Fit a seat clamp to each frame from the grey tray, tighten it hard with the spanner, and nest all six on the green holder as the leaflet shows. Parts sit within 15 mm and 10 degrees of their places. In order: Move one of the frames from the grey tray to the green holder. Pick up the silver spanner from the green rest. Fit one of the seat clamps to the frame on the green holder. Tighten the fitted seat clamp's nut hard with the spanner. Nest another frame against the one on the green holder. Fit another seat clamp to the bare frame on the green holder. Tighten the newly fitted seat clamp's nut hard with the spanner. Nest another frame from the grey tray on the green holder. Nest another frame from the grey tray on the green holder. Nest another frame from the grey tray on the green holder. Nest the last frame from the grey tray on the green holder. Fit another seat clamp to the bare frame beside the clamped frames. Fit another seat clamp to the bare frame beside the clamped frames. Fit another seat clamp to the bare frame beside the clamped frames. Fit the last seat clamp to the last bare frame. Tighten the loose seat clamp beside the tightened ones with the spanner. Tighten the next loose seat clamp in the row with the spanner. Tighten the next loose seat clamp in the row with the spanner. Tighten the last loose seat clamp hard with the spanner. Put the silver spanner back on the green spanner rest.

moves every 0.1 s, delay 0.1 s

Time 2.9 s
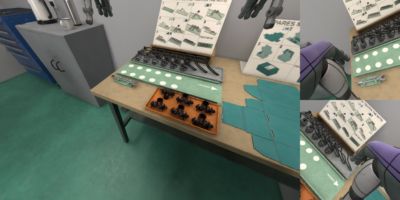C546 R564515332500600500515500599096t515488623i521606624m504606625r487607622e603507260 L463516346500600500485500401096t515512623i521394624m504394625r487393622e405508288 E508546

hold
R500498500 L500498500
R500493499e499497501 L500493499e503501504
R500487499e498492502 L500487499e505499506
R500481500e498486501 L500481500e506494506
R500477500e497481501 L500477500e507488504
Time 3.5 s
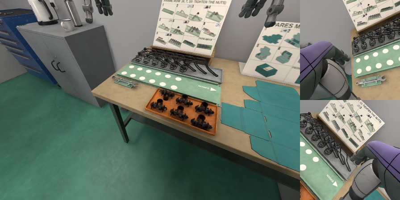C546 R564515333500600500515500599096t515488623i521606624m504606625r487607622e602509261 L463516347500600500485500401096t515512623i521394624m504394625r487393622e406511290 E508546

R500472499501500500500e496478501 L500473500501500500500e508484504
R500470499e495477501 L500470499e509482504
R500474500e496478500 L500474499e507483502
R499477500e496478500 L500476500e506483502
R500479500e497479499 L500479500e505483501
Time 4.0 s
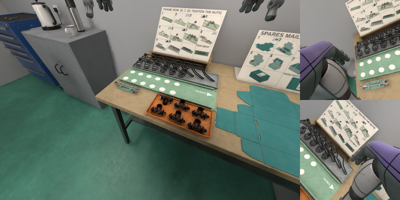C546 R564512335500600501515499599096t515488623i521606624m504606625r487607622e601509264 L464513349501600501485501401096t515512623i521394624m504394625r487393622e411515295 E508546

R500478500e497480499 L500478500e505483501
R500480500e498481499 L500480500e504484500
R500480500e498480499 L500480500e504483500
R500478500e498478498 L500478500e504481499
R500479500e498479498 L500479500e504482500
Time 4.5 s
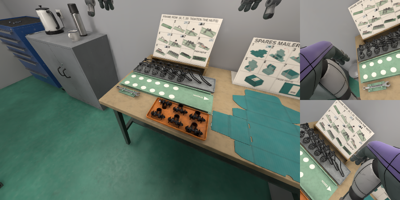C546 R564512337500600501515499599096t515488623i521606624m504606625r487607622e600508266 L464513351501600501485501401096t515512623i521394624m504394625r487393622e413515297 E508546

R500478500e498478498 L500478500e505481499
R500476500e497476497 L500476500e505480499
R500478500e497478497 L500478500e505481499
R500483499e498482498 L500484500e503485499
R500483500e498481497 L500483500e504485498
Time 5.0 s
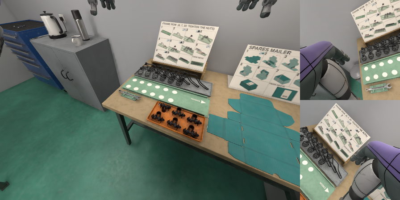C546 R565512341500600501515499599096t515488623i521606624m504606625r487607622e599509268 L464513355500600501485501401096t515512623i521394624m504394625r487393622e416518300 E508546

R500484501e498480496 L500484501e505486498
R500490502e499483496 L500490501e504489498
R500496502499500500500 L501496502499500500500e504496499
R501502501 Le504503501
L500503501
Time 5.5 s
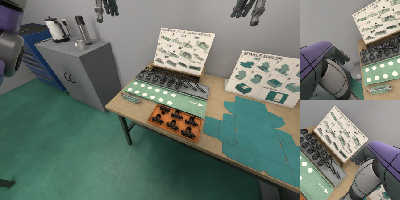C546 R566517345500600500515500599096t515488623i521606624m504606625r487607622e599511271 L465518359501600500485500401096t515512623i521394624m504394625r487393622e419523303 E508546

R500497500
hold
hold
E492502
E468507
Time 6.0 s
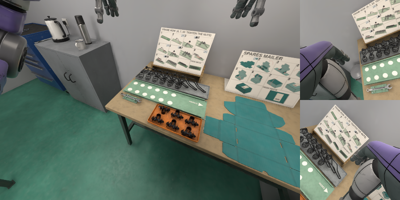C546 R566517345500600500515500599096t515488623i521606624m504606625r487607622e598511271 L465518359500600500485500401096t515512623i521394624m504394625r487393622e420523304 E508546

E435515
E403522
E385527
E385526
E406522
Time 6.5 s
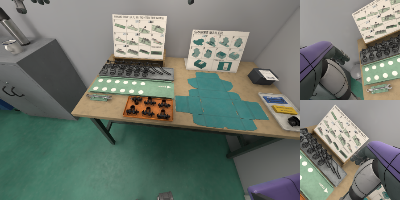C551 R515515363500600500475500597096t515488623i521606624m504606625r487607622e574509307 L417516337501600500525500403096t515512623i521394624m504394625r487393622e397521268 E485551

E440514
hold
hold
hold
hold
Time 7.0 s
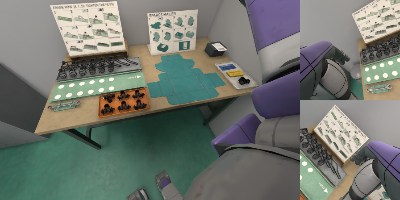C555 R479514363500600500450500587096t515488623i521606624m504606625r487607622e551508325 L391515312501600500550500413096t515512623i521394624m504394625r487393622e391520240 E470555

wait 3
Rr500499500
Ri501500500m501500500r500480501
Ri502500500m502500500r501448487
Rr502437457
Ri502500500r502457447
Rr502485460
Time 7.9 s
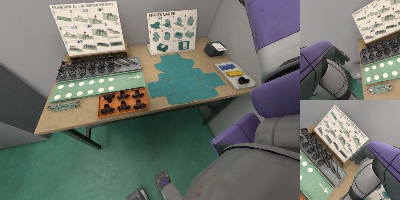C555 R479514363500600500450500587096t515488623i523605624m506606625r489545595e551508326 L391515312501600500550500413096t515512623i521394624m504394625r487393622e391520240 E470555

Rr501498486
Rr500500494
hold
Lr500502500
Li501500500m501500500r500520501
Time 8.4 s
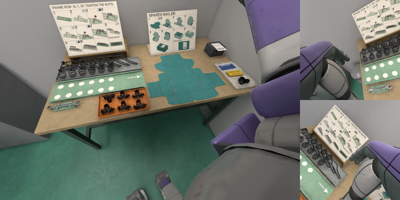C555 R479514363500600500450500587096t515488623i524605624m506606625r490540567e551508326 L391515312501600500550500413096t515512623i521394624m504394625r487393622e391520240 E470555

Li502500500r501552487
Li502500500m502500500r502563458
Lr502543447
Lr502515460
Li501500500r501502485
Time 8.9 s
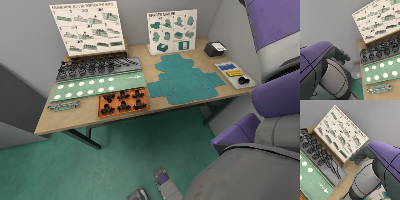C555 R479514363500600500450500587096t515488623i524605624m506606625r490540566e551508326 L391515312501600500550500413096t515512623i523394624m506394625r489460576e391520240 E470555

Lr500500494
hold
B502503503
B507509508
B512516514
